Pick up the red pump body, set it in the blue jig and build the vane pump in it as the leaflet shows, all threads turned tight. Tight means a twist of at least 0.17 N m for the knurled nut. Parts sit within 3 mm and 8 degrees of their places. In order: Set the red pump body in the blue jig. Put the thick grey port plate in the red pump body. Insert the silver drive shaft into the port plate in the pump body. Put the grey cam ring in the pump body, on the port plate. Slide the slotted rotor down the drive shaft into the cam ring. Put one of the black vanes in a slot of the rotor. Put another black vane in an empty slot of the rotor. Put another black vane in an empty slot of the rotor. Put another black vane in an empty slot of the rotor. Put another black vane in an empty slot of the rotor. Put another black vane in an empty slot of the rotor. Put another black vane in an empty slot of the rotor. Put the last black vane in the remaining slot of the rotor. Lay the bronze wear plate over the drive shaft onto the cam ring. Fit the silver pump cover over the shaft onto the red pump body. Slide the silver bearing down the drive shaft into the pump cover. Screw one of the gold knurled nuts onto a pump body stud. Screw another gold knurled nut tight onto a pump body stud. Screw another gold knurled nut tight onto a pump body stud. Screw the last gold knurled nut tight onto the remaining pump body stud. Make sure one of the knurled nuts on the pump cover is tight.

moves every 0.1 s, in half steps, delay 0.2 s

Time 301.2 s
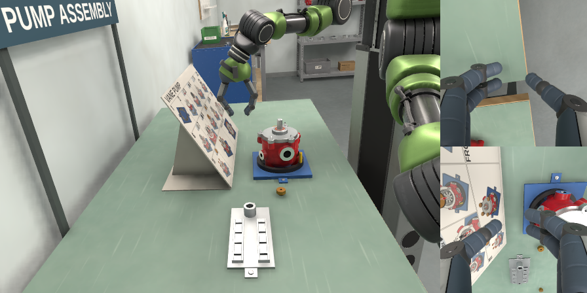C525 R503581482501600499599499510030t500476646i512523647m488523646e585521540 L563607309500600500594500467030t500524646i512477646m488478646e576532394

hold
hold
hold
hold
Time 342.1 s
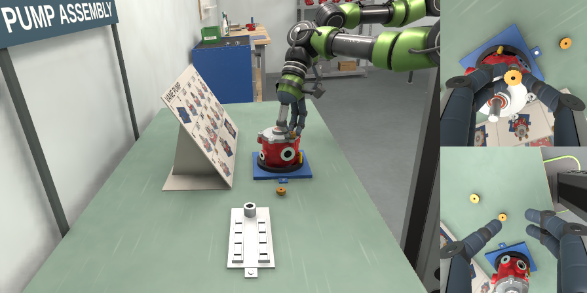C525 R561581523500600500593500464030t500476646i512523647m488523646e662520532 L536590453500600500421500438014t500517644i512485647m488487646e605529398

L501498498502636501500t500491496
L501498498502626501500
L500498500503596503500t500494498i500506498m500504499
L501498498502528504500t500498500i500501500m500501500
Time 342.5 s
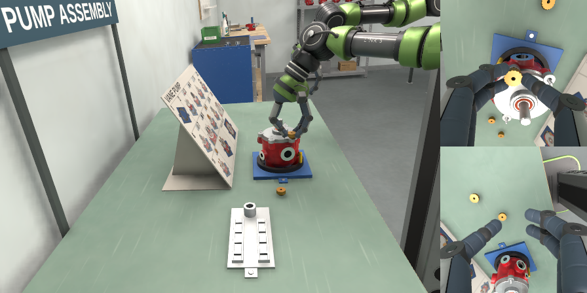C525 R561581523500600500593500464030t500476646i512523647m488523646e662520532 L536590453502600499401502513014t500518644i512486646m488487646e615526392

L500498497500460503500t500501500i500499500m500499500
L500498497502408501500t500502500i500497500m500498500
L497498497502378501500t500503500i500496500m500496500
L497498500500362503500i500496500
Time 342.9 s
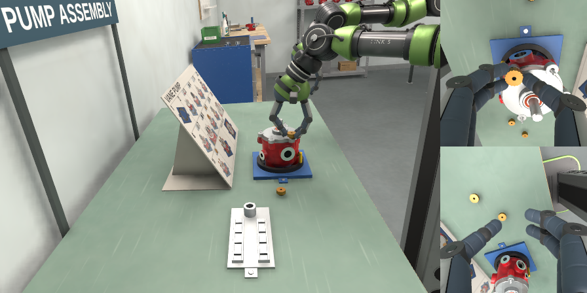C525 R561581523500600500593500464030t500476646i512523647m488523646e662520532 L537590453501600500400501509018t500520645i512485646m488486646e615525392

L497498500499356502500t500501501i500501500m500500501
L499498502499354502500t500497501m500502500
L500498500500356500500m500502500
L502498501497414500500t500495500m500501499
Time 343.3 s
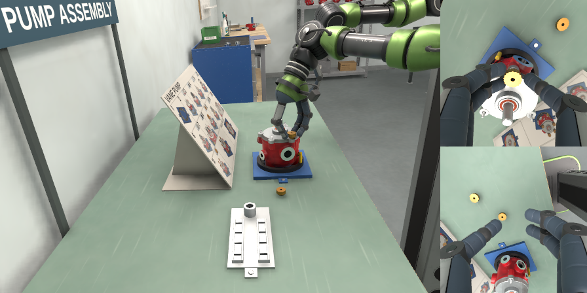C525 R561581523500600500593500464030t500476646i512523647m488523646e662520532 L536590453500600501424500435022t500522645i512483646m488483647e605529398

L500500500498502499500t500498499i500502499m500503499
L500500500497582497500t500494497i500506498m500507498
L501500498498626499500t500493497m500507498
L501498498500642500500i500507498
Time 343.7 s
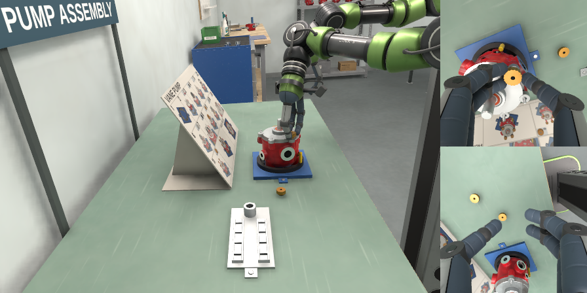C525 R561582523500600500593500464030t500476646i512523647m488523646e662520532 L536590453500600500438500422016t500518645i512484646m488486646e603530401

L503498500500644500500t500492497i500508497m500506498
L503498500502638501500t500491497i500508497m500507498
L501498498502628501500t500490496i500508497m500507497
L501498498503608503500t500493497i500506498m500505498
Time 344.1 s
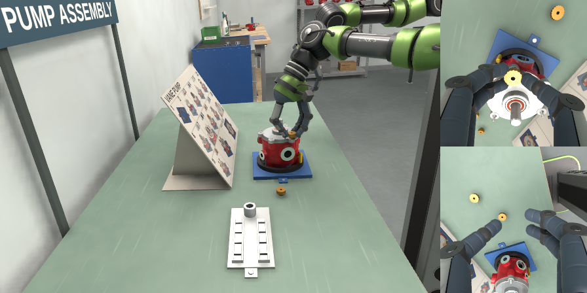C525 R561581523500600500593500464030t500476646i512523647m488523646e662520532 L536590453501600499400501491014t500517644i512486646m488487646e612527393

L501498498502542504500t500498499i500502499m500501499
L501498498502472504500t500501500i500499500m500499500
L500498497502414501500t500502500i500497500m500498500
L498498499502382501500t500503500i500496500m500496500
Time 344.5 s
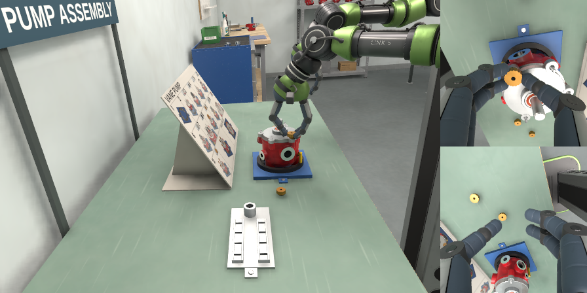C525 R561581523500600500593500464030t500476646i512523647m488523646e662520532 L537590453500600499402500520017t500520645i512485646m488486646e617525392

L497500497500366500500i500496500
L497498500499358502500t500501500
L499498502499354502500t500497501i500503501m500502501
L500498503499354502500i500503501m500502501
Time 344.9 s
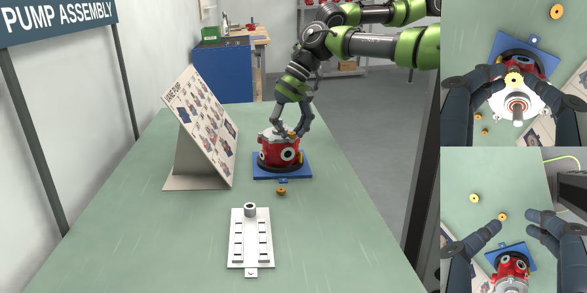C525 R561581522500600500593500464030t500476646i512523647m488523646e662520532 L536590453501600501410501456023t500522645i512481646m488483646e608528395

L502498501497396500500t500496500m500499500
L500498500498484499500i500502499m500502499
L500500500498568499500t500493498i500506498m500506498
L501500498498620499500t500491497i500507498m500508498
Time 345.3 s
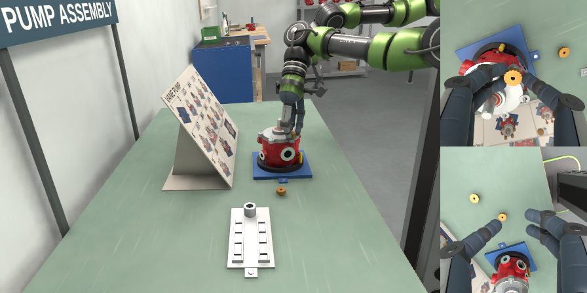C525 R561581523500600500593500464030t500476646i512523647m488523646e662520532 L536590453499600500451500413018t500519645i512484647m488483646e601531403

L501500498498640499500t500495498i500505498m500504499
L501498498500644500500t500495498i500505498
L503498500502640501500t500494498i500506498m500504499
L503498500502630501500t500492497m500506498
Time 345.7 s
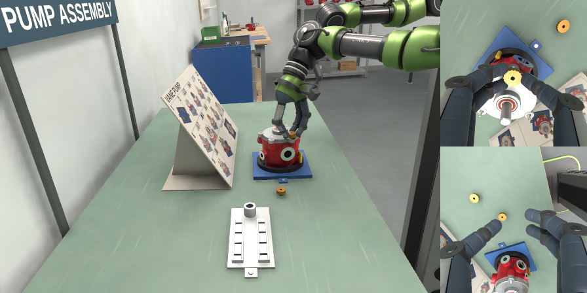C525 R561581523500600500593500464030t500476646i512523647m488523646e662520532 L536590453501600499405501468015t500517645i512485646m488486646e609528395

L501498498502616501500m500505498
L501498498503556503500t500497499i500502499m500502499
L501498498503486503500t500501500i500499500m500499500
L501498498502424501500t500502500i500498500m500498500
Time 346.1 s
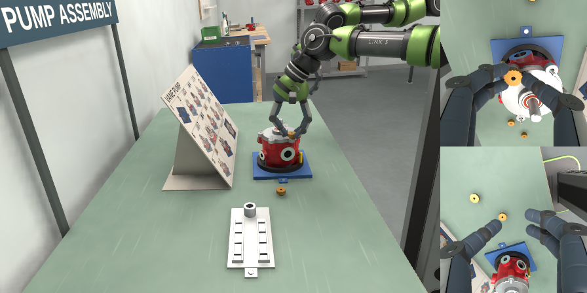C525 R561581523500600500593500464030t500476646i512523647m488523646e662520532 L536590453501600499405501531015t500518645i512485646m488486646e618525392

L498500499502388501500t500503500i500496500m500496500
L497500497500368503500t500503500i500495500m500496500
L496500499499358502500
L497498500499354502500t500496500i500503500m500502501
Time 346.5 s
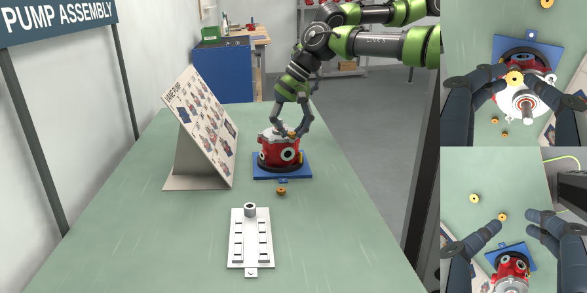C525 R561581523500600500593500464030t500476646i512523647m488523646e662520532 L537590453501600500402501480022t500522645i512482646m488483646e611527393

L500498503499354502500
L502498501497382500500m500499500
L502498501497466500500t500499500i500499500m500501499
L500498500498554499500t500496498i500502499m500504498
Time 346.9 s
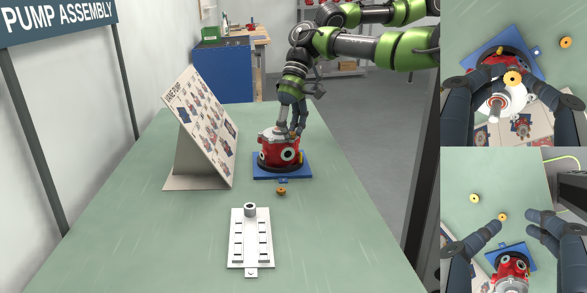C525 R561581523500600500593500464030t500476646i512523647m488523646e662520532 L536590453499600501447500415018t500519645i512484646m488483647e602530402

L500500500498614499500t500492497i500505498m500507498
L501498498498636499500t500495498i500504499m500504499
L503498500500642500500t500494498i500504499m500503499
L503498500500642500500t500493497i500505498m500505498
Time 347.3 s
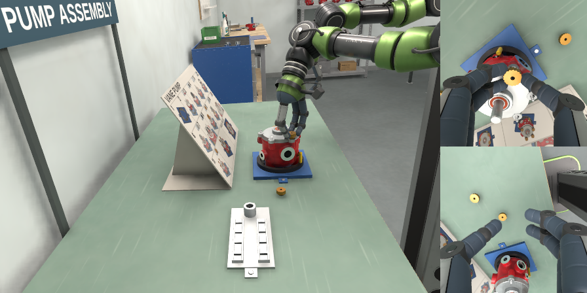C525 R561581523500600500593500464030t500476646i512523647m488523646e662520532 L536590453500600500416500445015t500517644i512484646m488486645e606529397

L503498500502632501500t500492497i500506498m500506498
L503498500502620501500t500490496i500506498m500506498
L501498498503574503500t500495498i500503499m500503499
L501498498503506503500t500500501i500499500m500499500
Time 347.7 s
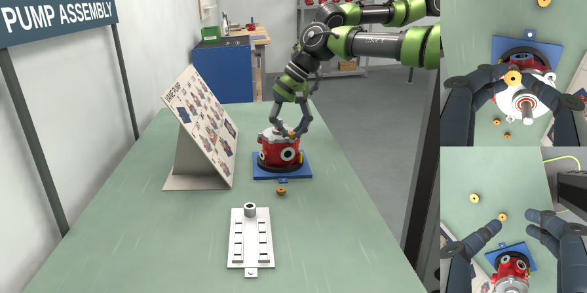C525 R561581523500600500593500464030t500476646i512523647m488523646e662520532 L536590453501600499402502519014t500517644i512485645m488487645e616525392

L501498498502444501500t500502500i500498500m500498500
L501498498502398501500t500503500i500497500m500497500
L498500499500374503500i500496500m500497500
L496500499500362503500
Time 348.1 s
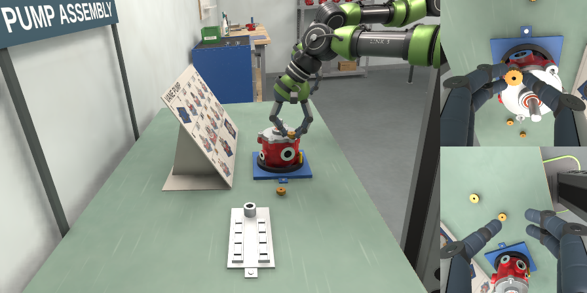C525 R561581523500600500593500464030t500476646i512523647m488523646e662520532 L537590453501600500400501506020t500521645i512483646m488485645e615526392

L497498500499356502500t500501500i500500501m500500501
L500498500499354502500i500503501m500502501
L502498501497358500500m500502501
L500498500497392500500t500499500i500499500m500499500
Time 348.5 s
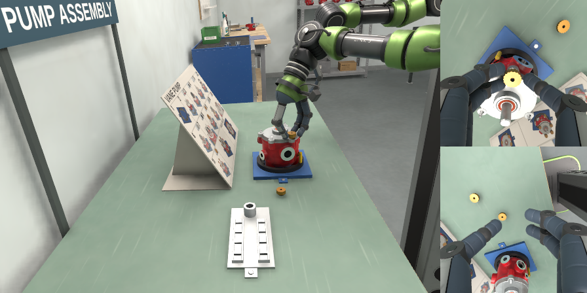C525 R561581523500600500593500464030t500476646i512523647m488523646e662520532 L536590453500600501427500432023t500522645i512482646m488483646e605529398

L500498500498438499500t500494499i500502499m500503499
Lt500490497i500506497m500507497
Lt500501501i500501501m500501501
Lt500501500i500501500m500501500
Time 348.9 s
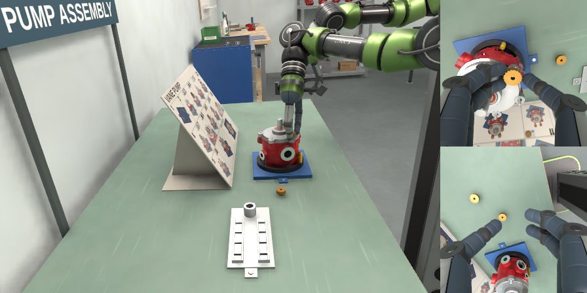C525 R561581523500600500593500464030t500476646i512523647m488523646e662520532 L536590453499600500466499406017t500518644i512484646m488485646e600531405

Lt500496499i500504499m500504499
L500500500500518500500t500490496i500508497m500508497
L500500500500560500500t500489496i500508497m500509497
L500500500500602500500i500508497m500509497
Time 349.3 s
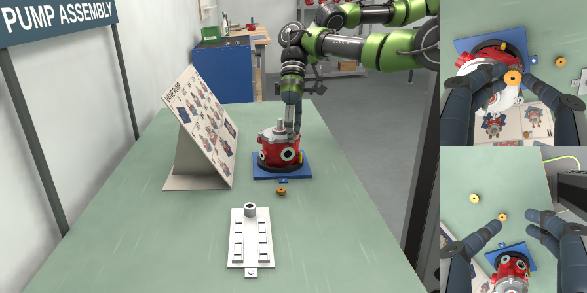C525 R561581523500600500593500464030t500476646i512523647m488523646e662520532 L536590453500600500465500406015t500518644i512485646m488485646e600531405

L501500498500630500500
L501500498500640500500
L501498498500644500500
L500498500502640501500
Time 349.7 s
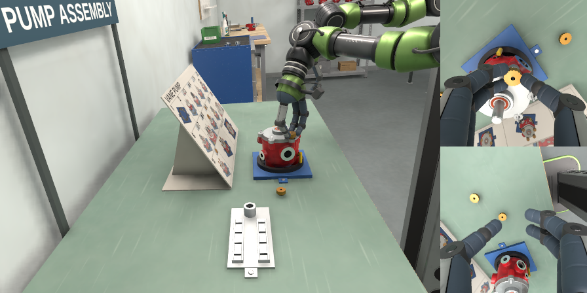C525 R561581523500600500593500464030t500476646i512523647m488523646e662520532 L536590453501600500415501447014t500517644i512486645m488486646e606529397

L502500501502630501500
L503500500502616501500t500491497m500507497
L501498498502566504500t500496499i500503499m500503499
L501498498503498503500t500500499i500499500m500499500
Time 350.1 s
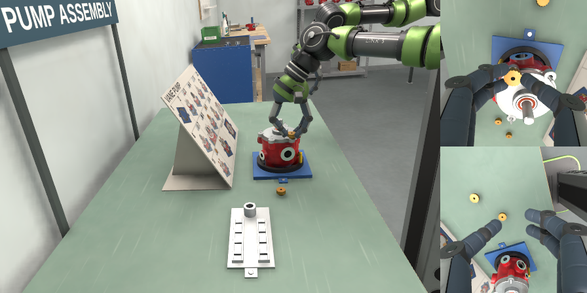C525 R561581523500600500593500464030t500476646i512523647m488523646e662520532 L536590453501600499404502528014t500517644i512486645m488486646e616525392

L501500498502438501500t500502500i500498500m500498500
L500500500502396501500t500502500i500497500m500497500
L498500499500372500500t500501500i500497500
L498498499500360503500
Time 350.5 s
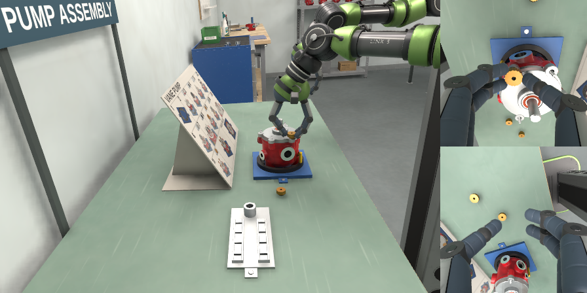C525 R561581523500600500593500464030t500476646i512523647m488523646e662520532 L537590453501600500400501504019t500521644i512484646m488484646e614526392

L498498499499356502500t500499501i500501501m500501501
L500498500499354502500t500498501i500502501
L500498500497360500500
L500498500497396500500i500499500
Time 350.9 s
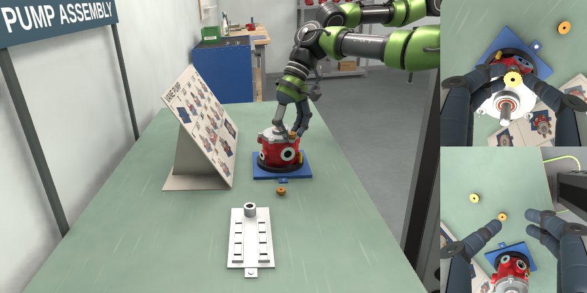C525 R561581523500600500593500464030t500476646i512523647m488523646e662520532 L536590453500600501428500430020t500520645i512483646m488483647e605529399

Lt500497499i500503499m500504499
Lt500492497i500507498m500508497
L501500498500494497500t500490496i500509497m500509496
Li500509497m500508497
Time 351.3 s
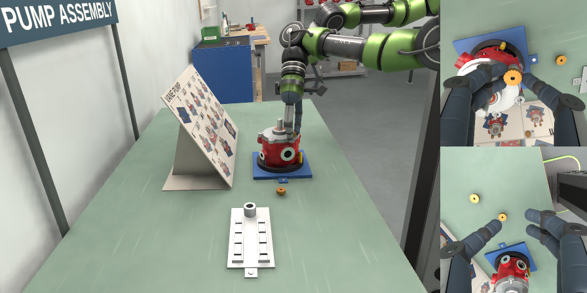C525 R561581523500600500593500464030t500476646i512523647m488523646e662520532 L536590453499600500466499406016t500518645i512484646m488485647e600531405

Lt500491497i500509497
L501498498500522500500t500491497
L500500500500564500500i500509497
L500500500500606500500t500490497i500510497m500508498
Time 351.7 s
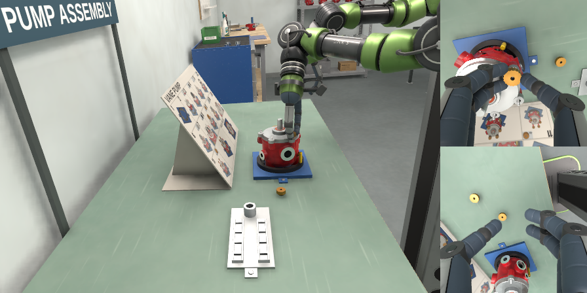C525 R561581523500600500593500464030t500476646i512523647m488523646e662520532 L536590453500600500464500407015t500517644i512485646m488486646e600531405

L501498498500632500500
L503498500500642500500t500490496i500510496
L503500500500646500500
L501500498502640501500
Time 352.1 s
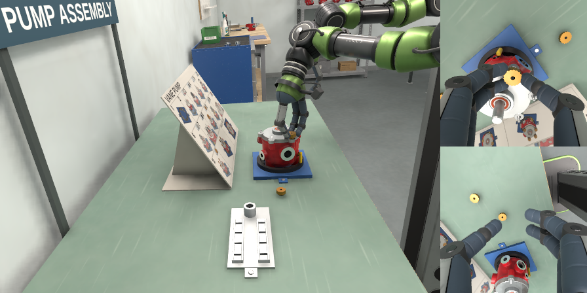C525 R561581523500600500593500464030t500476646i512523647m488523646e662520532 L536590453501600500414501448014t500517644i512485646m488487646e606529397

L501500498502628501500
L503498497503614503500t500491497i500508497m500506498
L500498497502562504500t500496499i500504499m500502499
L500498497502492504500t500501500i500499500m500499500
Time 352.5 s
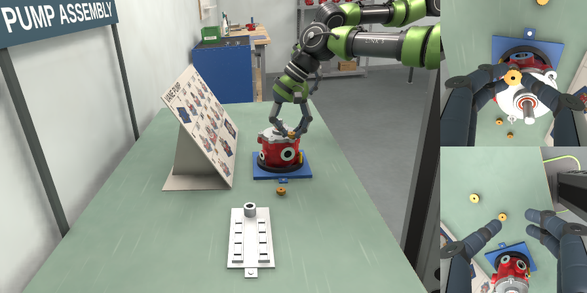C525 R561581523500600500593500464030t500476646i512523647m488523646e662520532 L536590453502600499402502522014t500517644i512486646m488488646e616525392

L500500497502432501500t500502500i500498500m500498500
L500500497502392501500t500503500i500497500m500497500
L498500499502372501500t500503500i500496500m500497500
L497498500500360503500m500497500
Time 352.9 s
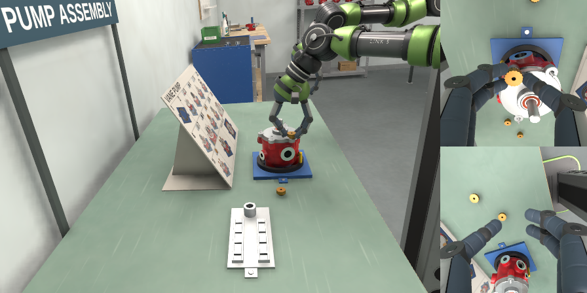C525 R561581523500600500593500464030t500476646i512523647m488523646e662520532 L537590453501600500400501493020t500521645i512483646m488484647e614526392

L499498502499356502500t500497501i500502501m500501500
L500498500497356500500t500497501
L502498501497370500500t500496500
L500498500497446500500t500499499i500501499m500502499
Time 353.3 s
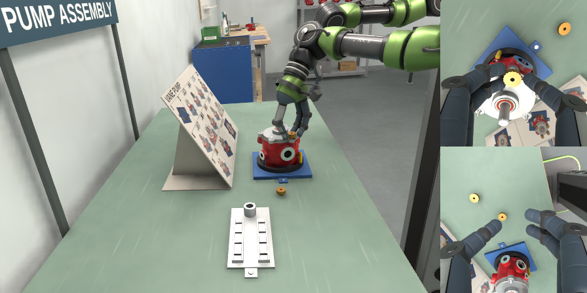C525 R561581523500600500593500464030t500476646i512523647m488523646e662520532 L536590453500600501430500429020t500520645i512483647m488483647e604530399

L500498500498534499500t500495498i500504498m500505498
L500500500498602499500t500491496i500508497m500508497
L501498498498630499500t500493498i500506498m500505499
L503498500500638500500t500493498i500507498m500505499
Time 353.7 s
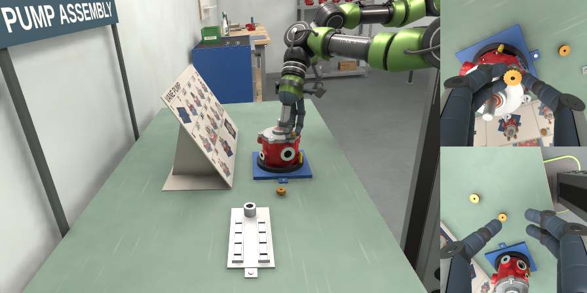C525 R561581523500600500593500464030t500476646i512523647m488523646e662520532 L536590453500600500426500433015t500517644i512484646m488487645e604530400

L501498498500634500500t500492497i500509497
L503498497500596503500t500491496i500511496m500505498
L501498498502552504500t500490496
Lm500506497
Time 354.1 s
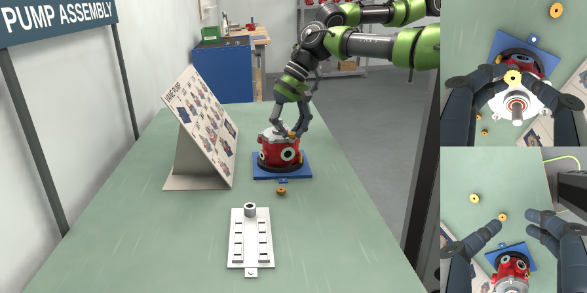C525 R561581523500600500593500464030t500476646i512523647m488523646e662520532 L536590453501600499401501490014t500517644i512485646m488487646e612527393

hold
hold
hold
L501498498500530500500t500483493i500515494m500512496
L501498498498556499500t500475487i500522490m500519492
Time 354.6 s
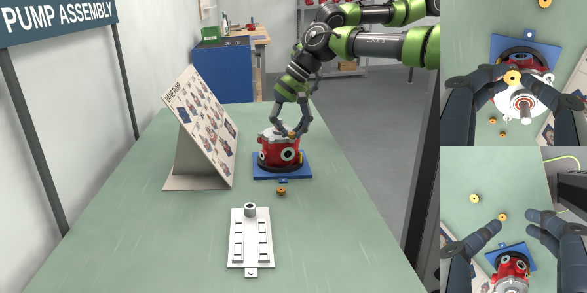C525 R561581523500600500593500464030t500476646i512523647m488523646e662520532 L536590453499600500400499498014t500517644i512485646m488487645e613526392

L501498498500554500500t500474486m500519491
Lt500474486i500522489m500519491
Li500522490
L501498498500504500500
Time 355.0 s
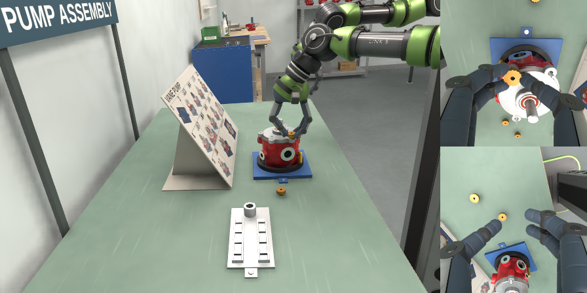C525 R561581523500600500593500464030t500476646i512523647m488523646e662520532 L536590453500600500403500523012t500516644i512486646m488488645e617525392

hold
hold
Lt500486495i500511496m500510496
Lt500501500i500501500m500501500
Lt500501500i500499500m500499500
